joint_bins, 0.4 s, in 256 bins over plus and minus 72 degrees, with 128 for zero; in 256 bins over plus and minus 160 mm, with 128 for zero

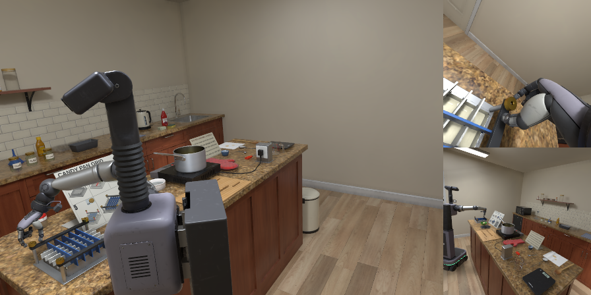R joints 124 73 43 78 -52 -50 -46, 523 -388 95, 0 0 -100, 83 56 -1, 22, tips 12 15 105, 13 63 105, 5 36 62, -9 34 55. Torso joints 825. Base. Camera -100 666 657, -8 -96 -26, -99 11 -8

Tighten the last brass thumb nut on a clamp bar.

103 102 139 80 156 79 57 70 128 128 128 128 128 128 128 128 128 128 128 128 128 128 128 128
